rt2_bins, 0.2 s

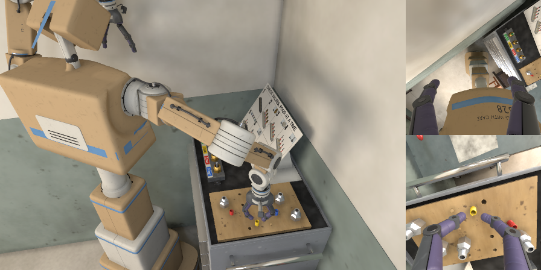R 54 -616 61, 0 0 -100, -26 97 0, 28, tips 0 -22 146, 0 22 146. L 295 60 535, 0 0 -100, 0 -100 0, 126, tips 0 75 146, 0 -74 147. Base. Camera -552 -729 941, 69 36 -63, 42 -91 -6

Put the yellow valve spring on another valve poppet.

0 128 128 118 128 128 128 198 128 128 128 128 128 128 128 128 128 128 128 128 0 128 128 128 128 128 128 128 128 128
